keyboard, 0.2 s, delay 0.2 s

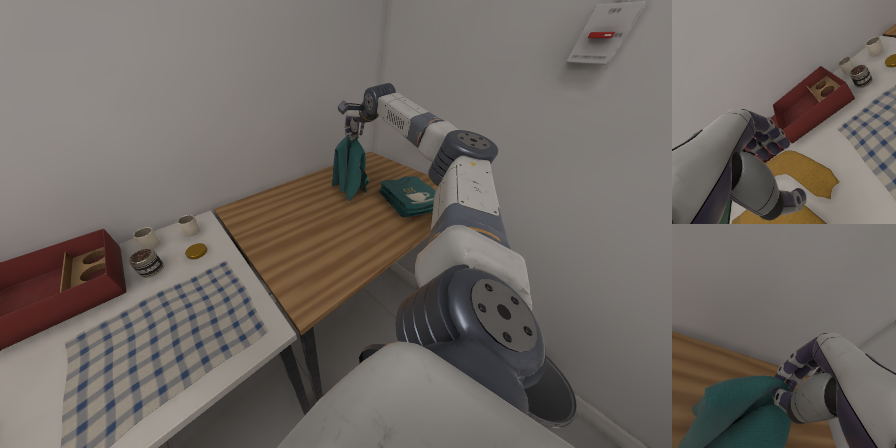R 56 293 851, -10 96 26, -32 -28 90, 0, tips 16 44 122, 22 59 126, 5 56 124, -13 53 121, -28 55 110. L -505 265 -20, -16 97 21, 59 26 -77, 51, tips 15 -14 124, 21 -80 126, 4 -80 125, -13 -80 122, -27 -83 110. Base. Head -52 40. Camera 527, 0 64 77, 100 0 0

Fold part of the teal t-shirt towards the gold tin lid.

R> a12 f6 s9
